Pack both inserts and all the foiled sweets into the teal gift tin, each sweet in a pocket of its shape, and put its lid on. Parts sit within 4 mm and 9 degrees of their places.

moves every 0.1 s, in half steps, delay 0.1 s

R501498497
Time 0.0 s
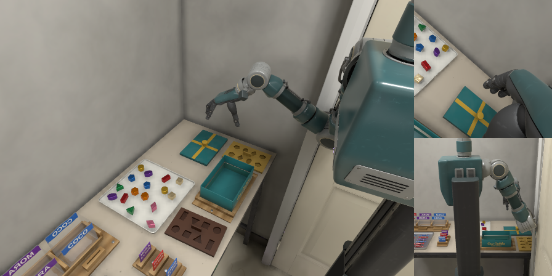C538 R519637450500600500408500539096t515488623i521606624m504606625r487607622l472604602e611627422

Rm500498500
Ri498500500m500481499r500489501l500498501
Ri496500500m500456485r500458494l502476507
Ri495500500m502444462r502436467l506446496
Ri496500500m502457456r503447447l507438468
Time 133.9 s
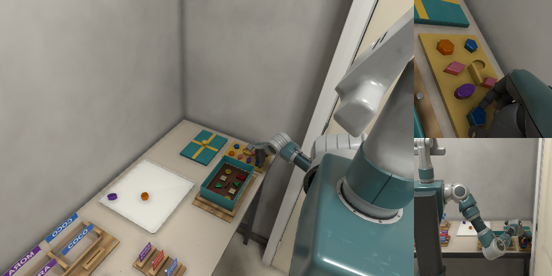C538 R563698459500600500487500599016t515524624i515567626m507544566r490541558l478541553e616650367

R495444497500498500500t500494500i500508500m500500502r500500503l500499504
R480418490m500500506r500500504
R460410481500496500500m500500506r500500504
R437422472m500500506r500501503l500500502
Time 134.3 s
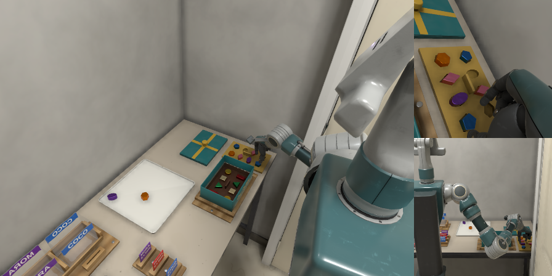C538 R561687458500600500486500599025t515519624i515574626m507543570r490541562l478540556e619648370

R418442465500496500500r500500502
R403466459r500500502l500500502
R398482457500496500500e453512536
R398496455r500500502
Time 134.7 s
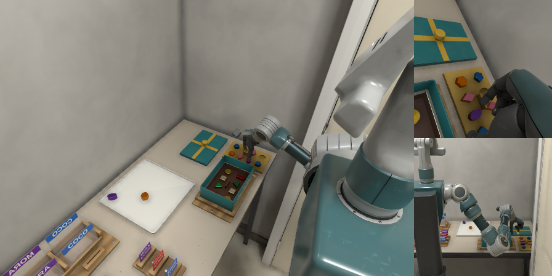C538 R544676451500600501484499599026t515518624i515575626m507543574r490541565l478540558e613649375

R398502455498496501500r500499501l501500501
R398504455498496501500
R398504455l501499501
R399506454500496500500
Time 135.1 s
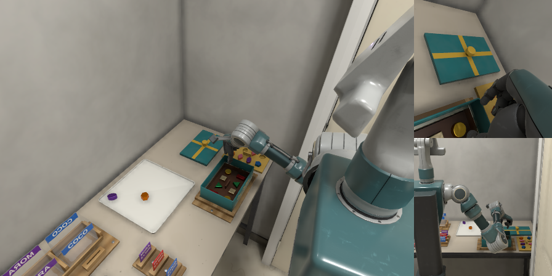C538 R521677441500600500481500598026t515518624i515575626m507543574r490540566l479540559e598654382

R399506454
R399504454500496500500
R398504455
R398504455501496502500
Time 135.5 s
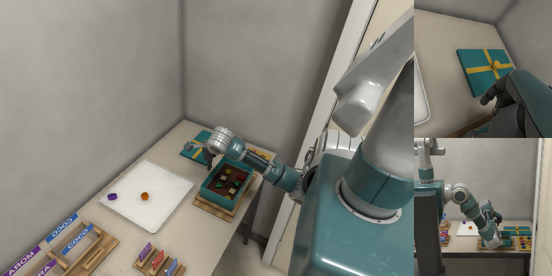C538 R503678434500600500479500598026t515518624i515575626m507543574r490540566l479539560e585657384

R399504454501496502500e416508499
R401504454
R401504454498496501500
R399504452
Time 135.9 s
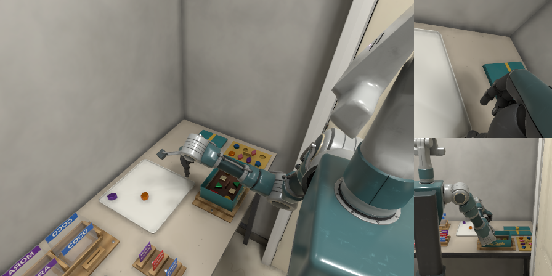C538 R479679424500600500477500597026t515518624i515575626m507543574r490540566l479539560e562659383

R399506454501496502500
R399512454501496502500
R404518455500496500500
R411530459500496500500
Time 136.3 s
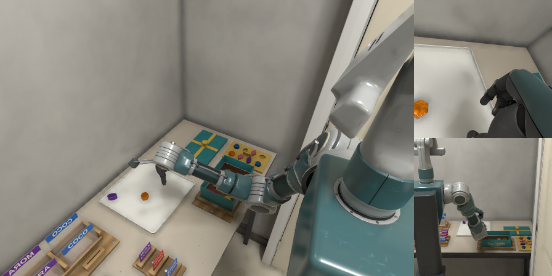C538 R459682415500600500474500597026t515518624i515575626m507543574r490540566l479539560e544658378

R424540465501496502500
R446548475501496502500e464490486
R469550482e484492501
R489540491501498502500e497494511
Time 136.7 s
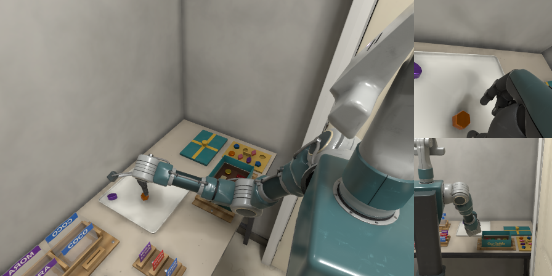C538 R446691410500600500472500596026t515518624i515575626m507543574r490540566l479539560e536656375

R499528496e504496513
hold
R501504497500500500500
hold
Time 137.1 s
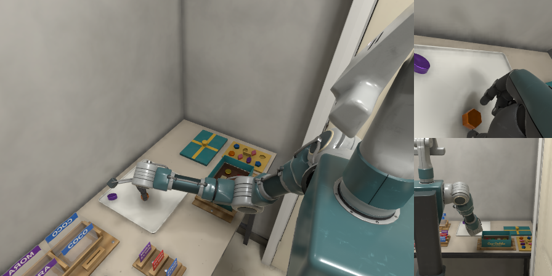C538 R446695410499600500471500596026t515518624i515575626m507543574r490540566l479539560e537655376

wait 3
R502498499
R504496499
hold
hold
R501500497
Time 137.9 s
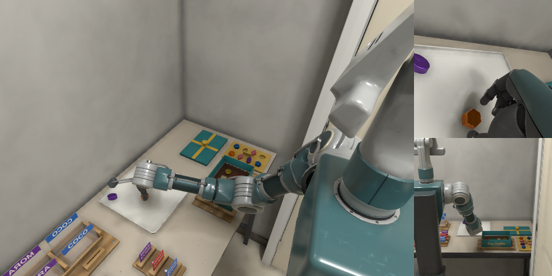C538 R446694410499600500471500596026t515518624i515575626m507543574r490540566l479539560e537655377

hold
R501506497t500505500i500494500
R501516497
R501522497t500505500i500494500
R501518497t500504500i500494500
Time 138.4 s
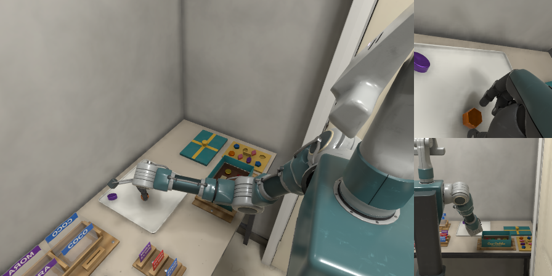C538 R446696410499600500471500596021t515521624i515571626m507543574r490540566l479539560e537656376

R501510497t500504500i500494500
Rt500504500i500494500
Rt500505500i500494500
Rt500502499i500497499
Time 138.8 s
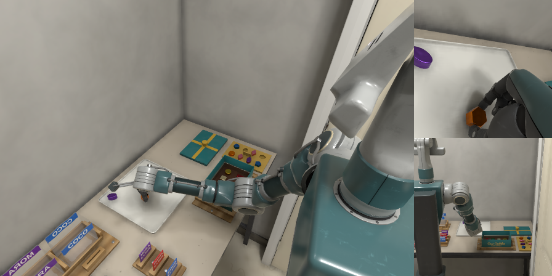C538 R446699410499600500471500596013t515526625i515564626m507543574r490540566l479539560e537656376

Rt500506499i501493498m500500498r500501498l500500498
Rt500506498i501493497m500500497r500500497l500500497
Rt500508498i501492498
Rt501508498m500500497r500500497l501500497
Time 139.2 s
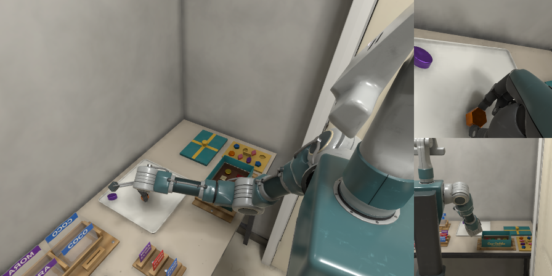C538 R446699410499600500471500596012t515526624i515563625m507544572r490540563l479539557e537656376

R506490505m500500497r500500497
R514476519500504500500t501507499m500500497l501501498
R532470542500512500500m500500497r500501498l500501498
R551478568500520500500
